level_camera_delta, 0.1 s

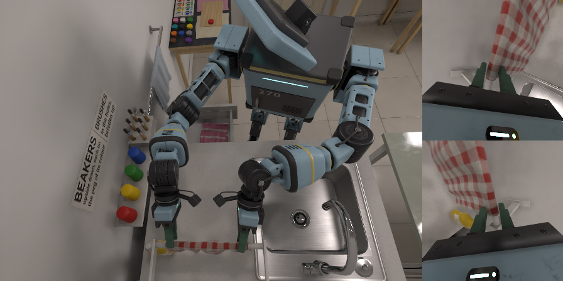R -197 732 50, -1 64 -77, 0 -77 -64, 28. L 4 739 39, -20 63 -75, 0 76 65, 28. Base. Camera 1975, -10 89 45, 99 11 0

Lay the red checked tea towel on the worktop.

R500500500500500500497 L500500500500500500497 B500500500
